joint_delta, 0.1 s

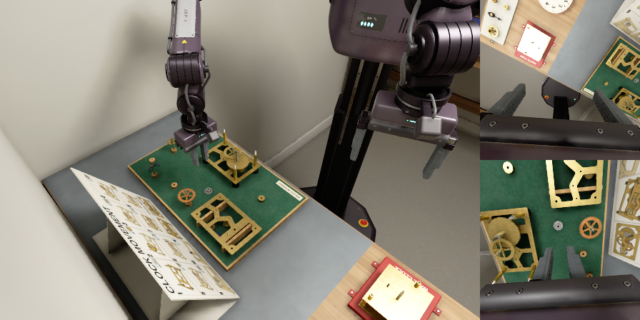R joints 92 68 -115 96 -67 -2 52, 446 -391 155, 0 0 -100, 91 -42 0, 22. L joints 125 11 -119 80 -76 37 154, 541 62 406, 0 0 -100, 0 -100 0, 110. Torso joints 907. Base. Camera 999 -26 811, -64 -28 -71, -38 92 -2

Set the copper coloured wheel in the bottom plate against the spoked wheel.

R475425508373514543459500 L500499500499500501499500 B500500500
